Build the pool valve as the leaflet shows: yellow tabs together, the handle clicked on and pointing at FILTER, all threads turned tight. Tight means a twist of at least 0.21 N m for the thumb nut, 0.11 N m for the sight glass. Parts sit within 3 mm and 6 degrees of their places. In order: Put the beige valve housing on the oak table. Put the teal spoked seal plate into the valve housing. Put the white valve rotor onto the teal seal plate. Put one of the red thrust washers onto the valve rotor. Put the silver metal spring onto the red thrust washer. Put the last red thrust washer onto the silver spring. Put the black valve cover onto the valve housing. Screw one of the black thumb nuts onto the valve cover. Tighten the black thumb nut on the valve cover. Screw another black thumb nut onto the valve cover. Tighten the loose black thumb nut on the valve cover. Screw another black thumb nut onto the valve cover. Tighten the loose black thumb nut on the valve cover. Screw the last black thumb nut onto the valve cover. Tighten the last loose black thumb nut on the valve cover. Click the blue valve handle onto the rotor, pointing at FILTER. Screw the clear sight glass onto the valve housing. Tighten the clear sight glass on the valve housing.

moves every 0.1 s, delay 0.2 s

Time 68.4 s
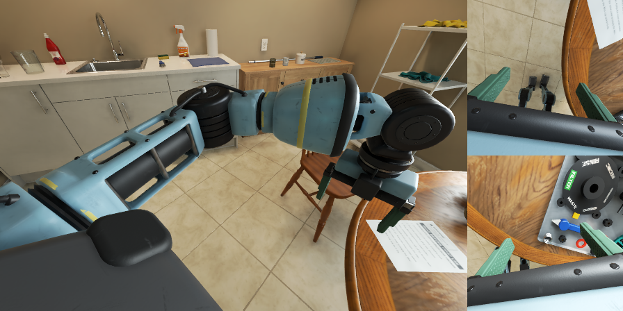C538 R624570228500600499574500432110e608504153 L563581311499600500574501433110e490535332 E542538

B526537500
B525535500
B524534500
B523533500
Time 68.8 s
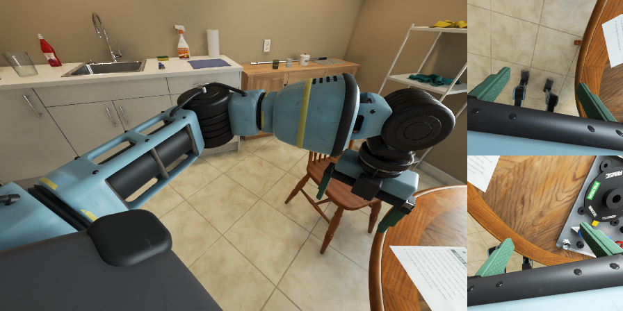C538 R624570228500600499574500432110e609504151 L563581311499600500574501433110e491535330 E542538

B522532500
B521530500
B520528500
B519526500
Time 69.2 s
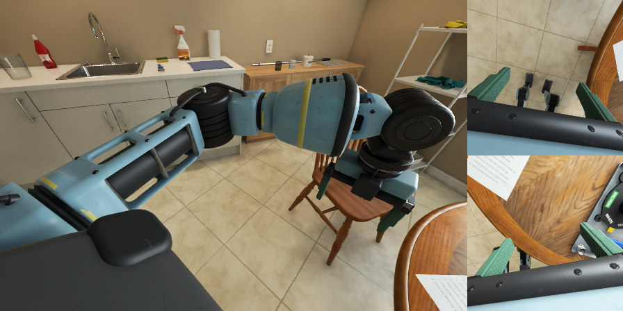C538 R624570228500600499574500432110e609504152 L564581311499600500574500433110e491535331 E542538

B517525500
B516523500
B514521500
B513519500
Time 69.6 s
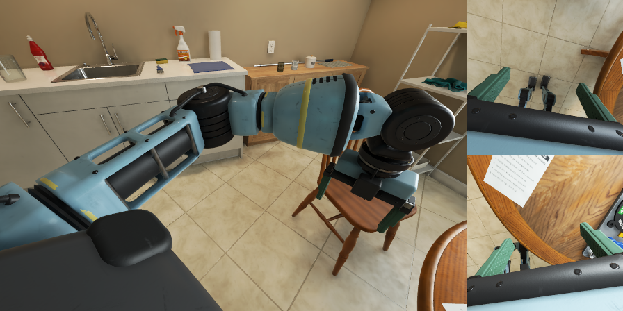C538 R624570228500600499574500432110e608504153 L563581311499600500574500433110e491535332 E542538

B512517500
B510514500
B509512500
B507510500
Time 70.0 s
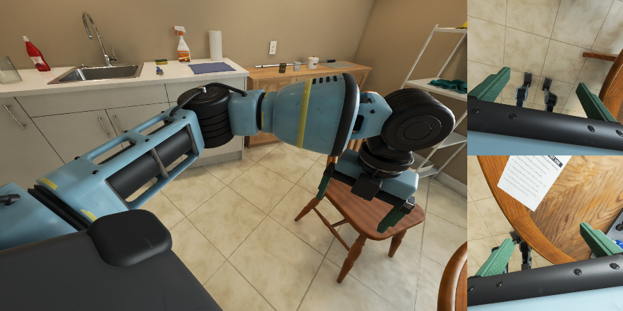C538 R624570228500600499574500432110e608504153 L563581311499600500574500433110e491535332 E542538

B506508500
B504506500
B502504500
B502501500
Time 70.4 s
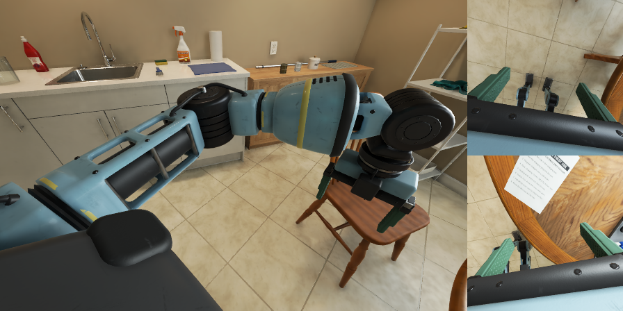C538 R624570228500600499574500432110e608504153 L563581311499600500574500433110e491535332 E542538

B508500501
B520500503
B533501506
B545501508
